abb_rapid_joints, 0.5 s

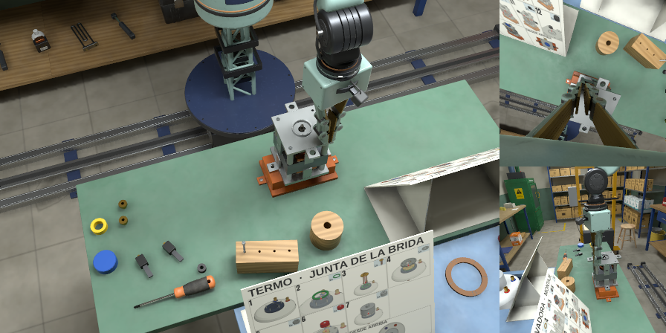R joints 0 43 96 0 41 169, 851 -1 220, 0 0 -100, 19 -98 0, 8. Torso joints 235. Base. Camera 1534 -377 1286, -52 14 -85, 30 95 -3
MoveAbsJ [0.0,43.4,95.5,-0.3,41.1,169.3], vmax, fine, tool0;
g_MoveTo 7.6;
Set_torso [234.7];
Set_base [0.0,0.0,0.0];

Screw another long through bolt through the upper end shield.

MoveAbsJ [0.0,43.4,95.6,-0.2,41.0,161.2], vmax, fine, tool0;
g_MoveTo 22.6;
Set_base [0.0,0.2,0.0];
